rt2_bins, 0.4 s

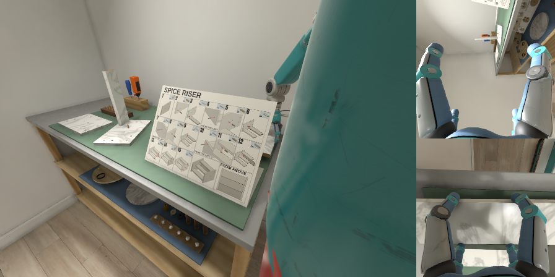R 215 -754 54, 1 0 -100, 68 73 0, 116, tips 0 -64 125, 63 0 124, 0 65 124, -64 0 124. L 462 172 182, 64 -77 -1, -53 -43 -74, 126, tips 0 86 115, 86 0 115, 0 -86 115, -86 0 115. Base. Head -59 30. Camera 122 -78 398, 45 -74 -50, -86 -51 0

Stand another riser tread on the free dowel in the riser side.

0 128 128 132 128 128 128 51 128 128 128 128 128 128 128 128 128 128 128 128 128 128 128 128 128 128 0 128 128 128 128 128 128 128 128 128 128 128 128 128 128 128 128 128
